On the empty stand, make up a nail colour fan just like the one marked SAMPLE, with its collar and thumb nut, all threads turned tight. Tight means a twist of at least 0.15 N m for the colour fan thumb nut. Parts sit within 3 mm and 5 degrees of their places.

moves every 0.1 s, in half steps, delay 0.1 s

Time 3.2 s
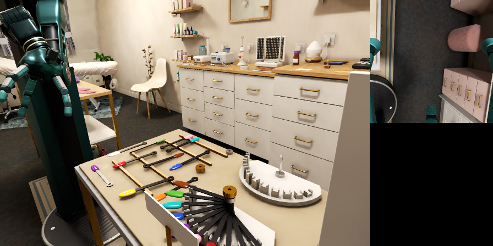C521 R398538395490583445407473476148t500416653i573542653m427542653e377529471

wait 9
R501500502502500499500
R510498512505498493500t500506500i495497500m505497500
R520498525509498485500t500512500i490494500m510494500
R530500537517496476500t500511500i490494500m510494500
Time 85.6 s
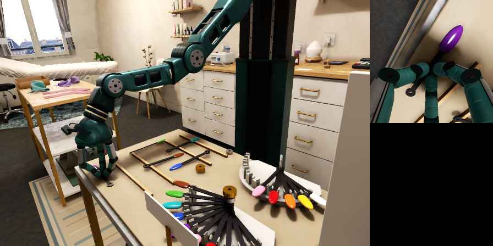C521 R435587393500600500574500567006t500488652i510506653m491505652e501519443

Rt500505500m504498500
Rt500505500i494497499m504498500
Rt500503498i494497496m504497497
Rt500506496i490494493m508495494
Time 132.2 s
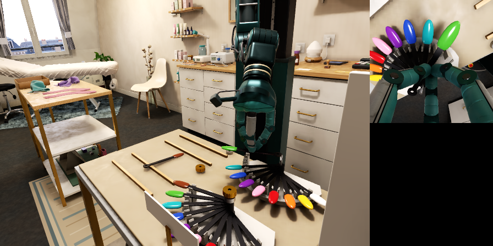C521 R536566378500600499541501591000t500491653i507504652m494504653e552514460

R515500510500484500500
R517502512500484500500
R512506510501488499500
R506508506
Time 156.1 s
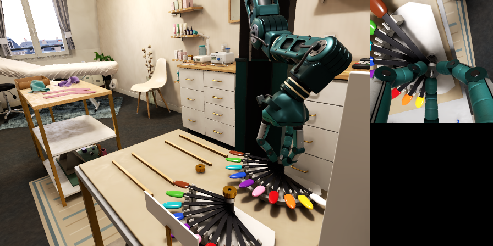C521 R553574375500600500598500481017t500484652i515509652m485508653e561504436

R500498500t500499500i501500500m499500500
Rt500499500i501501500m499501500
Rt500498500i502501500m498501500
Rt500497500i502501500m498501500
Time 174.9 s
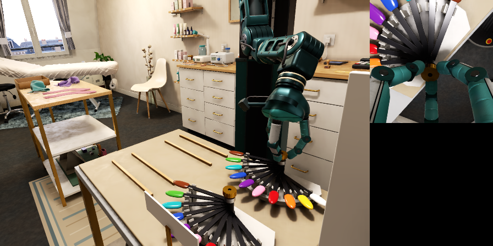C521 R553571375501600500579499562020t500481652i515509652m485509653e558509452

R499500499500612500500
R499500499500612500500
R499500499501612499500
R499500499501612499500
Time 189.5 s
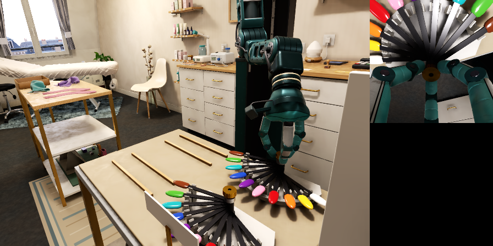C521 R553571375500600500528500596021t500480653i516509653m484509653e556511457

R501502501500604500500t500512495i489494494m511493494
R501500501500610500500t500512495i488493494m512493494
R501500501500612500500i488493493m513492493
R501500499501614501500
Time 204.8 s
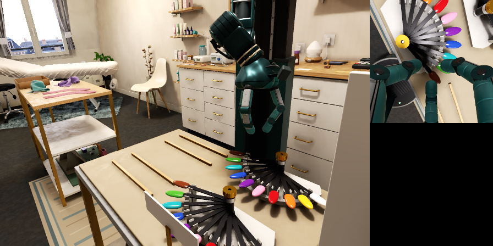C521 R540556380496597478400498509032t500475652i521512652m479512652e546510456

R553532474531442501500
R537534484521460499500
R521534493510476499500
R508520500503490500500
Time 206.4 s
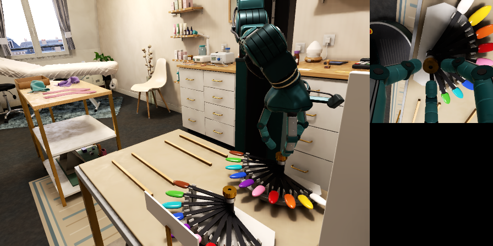C521 R553566375500600500408500461033t500475652i521512652m479512652e547499432

R500518503
R500518500
R499516499
R500510497
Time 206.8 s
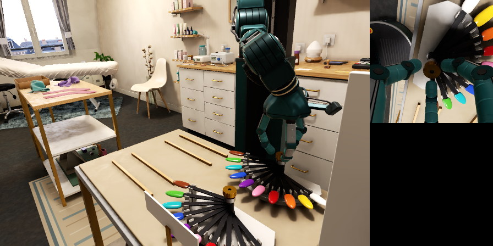C521 R553571375500600501408501460033t500475652i521512652m479512652e547498431

R500506500
hold
hold
hold
Rt500503500i498499500m502499500
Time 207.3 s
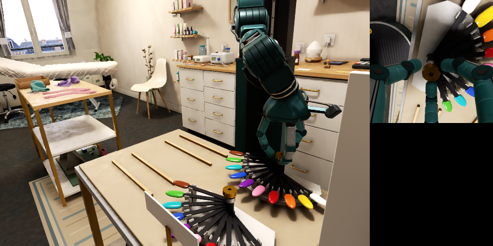C521 R553572375500600500408500460033t500475652i521512652m479512652e547498431

R500500500500502500500t500505500i496498500m504497500
Rt500505500
Rt500505500i496498500m505497500
R500498500500502500500t500505500i496498500m505497500
R501500499500504500500t500503500i496498500m501500500
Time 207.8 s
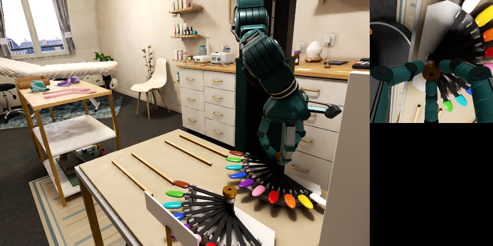C521 R553572375500600500408500461023t500481653i518510652m483510653e547498431

R501500499500508500500t500503498i496498498m505497497
R500500500500514500500t500510495i488493493m514492492
R500500500500522500500t500515492i482490489m521488488
R500498500499528501500t500512494i486492492m517490491
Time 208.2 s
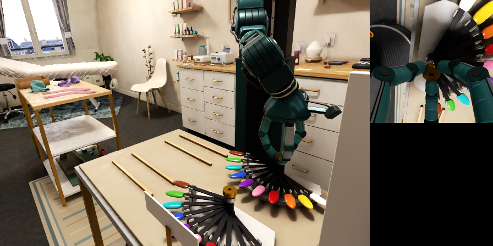C521 R553572375500600501405500469020t500482652i516509652m484509652e547499433

R501498499497532500500t500513494i484491491m518490490
R501498499499534499500t500515493i482490490m520489489
R499498499500536500500t500516492i480488488m521488487
R497498497500538500500i479488487
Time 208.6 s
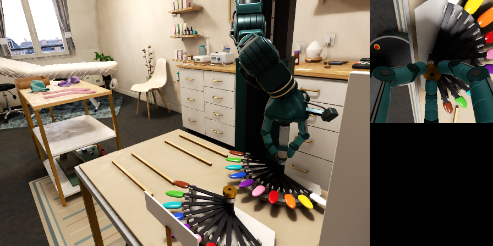C521 R553572375500600500400500493019t500483652i516509652m485509652e547503438

R497498497500538500500
R499498499500536500500
R499498501500528500500
R500500503500518500500
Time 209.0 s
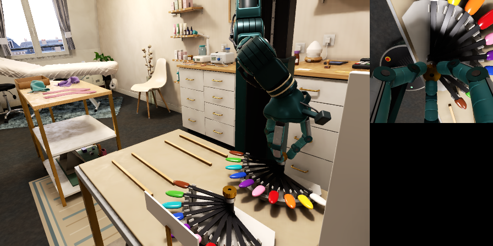C521 R553572375500600501402500519018t500484652i515509651m483510652e547505443

R500500503499514501500i481490489
R500500503499514501500
R500500503500514500500
R500500503500516500500
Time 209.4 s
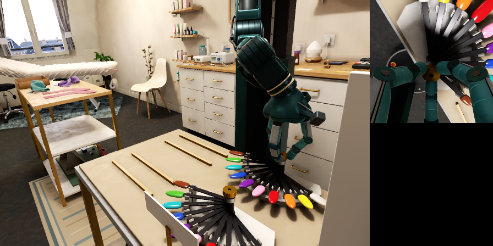C521 R553572374500600500404500528019t500484652i515509651m483510652e548506444

R500500503500524500500
R500500500500500500500
hold
R501500499
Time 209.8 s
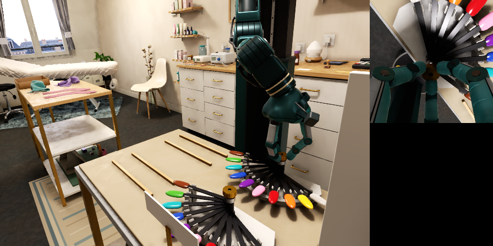C521 R553572375500600500406500535019t500482652i515509651m484509652e548506445

hold
hold
R501500499500502500500
R503500500500510500500
R503500500500520500500
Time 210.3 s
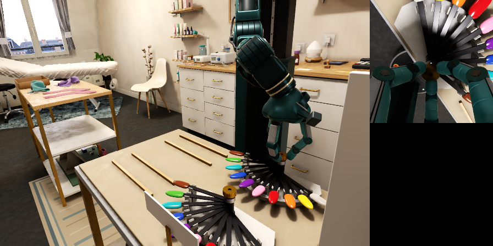C521 R553572375500600500406500534019t500482652i515509651m484509652e548507446

R503500500500524500500
R503500500500526500500
R501500499500526500500
R501500499500526500500
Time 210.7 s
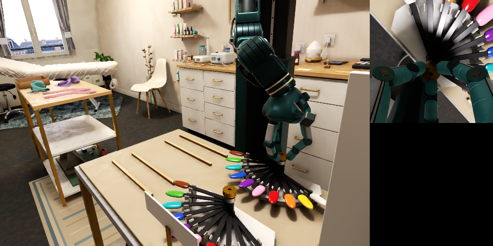C521 R553572375500600500412500548019t500482652i515509651m484509652e549508448

R501500499499526501500
R499500499499524501500i479489487m521487487
R499500499500514500500
R499500499500506500500
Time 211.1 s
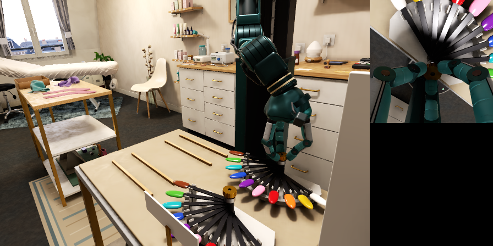C521 R553571375500600500423500563018t500484652i517510652m485508652e550509451

hold
hold
Rt500507497i488494495m510494495
Rt500499500i499500500m501500500
Ri501500500m499500500
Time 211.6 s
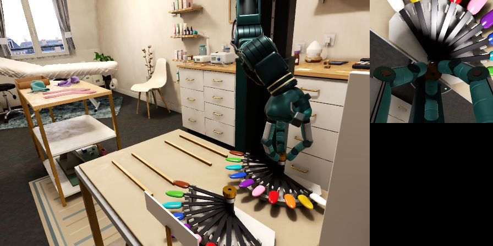C521 R553571375500600500423500564020t500483652i517510653m485509652e550509451

Rt500499500i501501500m499501500
Rt500499499i502501499m499501499
Rt500498499m499501499
Rt500490500i507504500m492504500
Rt500485501i510506501m487508500
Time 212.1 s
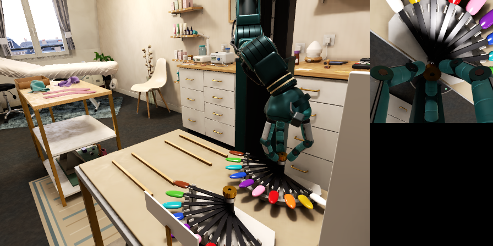C521 R553571375500600500424500565026t500480651i519511652m482510652e550509451

Rt500488501m489506501
Ri505503500m494503500
Rt500499500
hold
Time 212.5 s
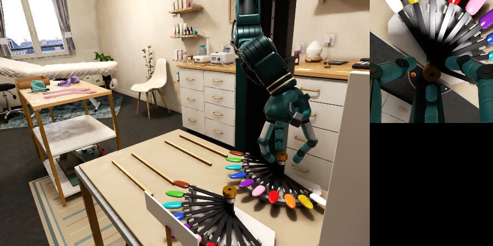C521 R553571375500600500424500565050t500467652i529516652m471517652e550509451

hold
R500498500
R500488500
R500474500
R494458503497502500500
R483444508494504500500
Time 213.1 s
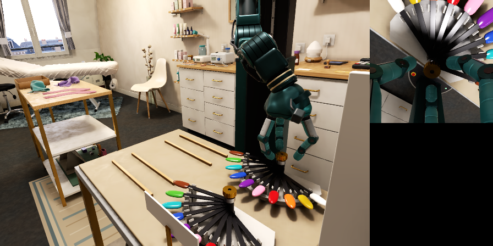C521 R553569375500600500424500565050t500467652i529517652m471517652e550509452

R460438519482512501500
R431440532463522502500
R408452543462528503500
R397466549474532505500
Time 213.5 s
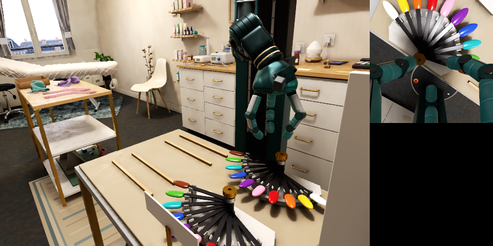C521 R544556378498599484430510571050t500467652i529517652m471517652e550512463

R390478547487534504500
R387488544496534504500
R393496541498534504500
R400500540496532507500
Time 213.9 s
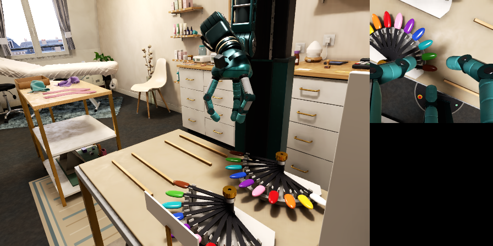C521 R521550389491596473449519584050t500467652i529517652m471517652e550514474

R416502536494526506500
R436502528494520503500
R461504517496512501500
R486502505
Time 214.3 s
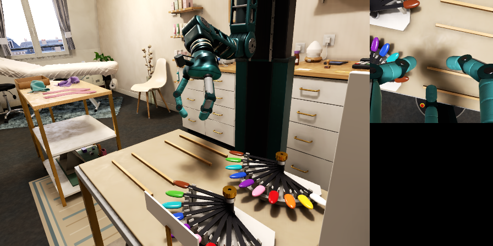C521 R502550396483594471466521591050t500467652i529517652m471517652e550514476

hold
hold
R500500500
hold
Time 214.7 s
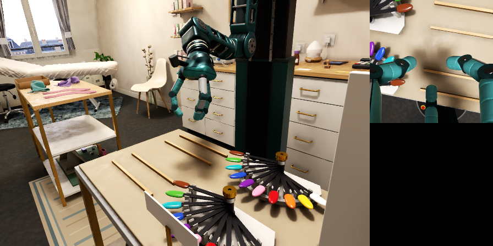C521 R501550397482594471467522592050t500467652i529517652m471517652e550514476

hold
hold
hold
hold
hold
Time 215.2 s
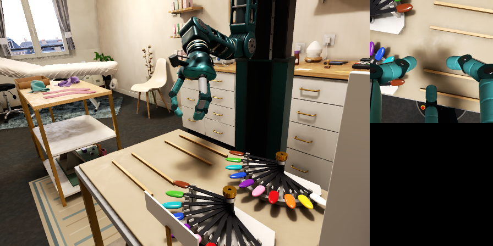C521 R501550397482594471467522592050t500467652i529517652m471517652e550514476

hold
hold
hold
hold
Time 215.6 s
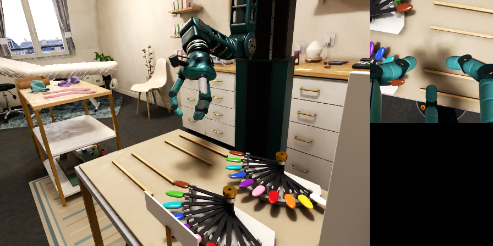C521 R501550397482594471467522592050t500467652i529517652m471517652e550514476

hold
hold
hold
hold
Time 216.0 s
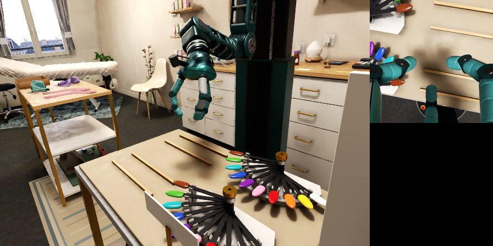C521 R501550397482594471467522592050t500467652i529517652m471517652e550514476

done
